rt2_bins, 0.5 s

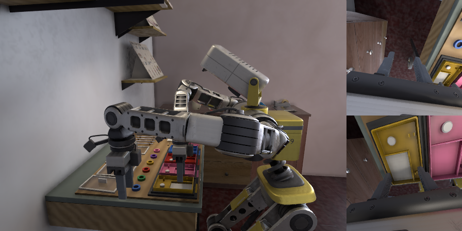R 331 154 67, -1 11 -99, -7 -99 -11, 61. L 473 369 138, -1 0 -100, -7 -100 0, 46. Base. Camera 296 911 479, 8 -97 -24, -100 -8 -2

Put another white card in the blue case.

0 135 39 139 123 127 128 102 128 128 128 128 128 128 149 128 128 128
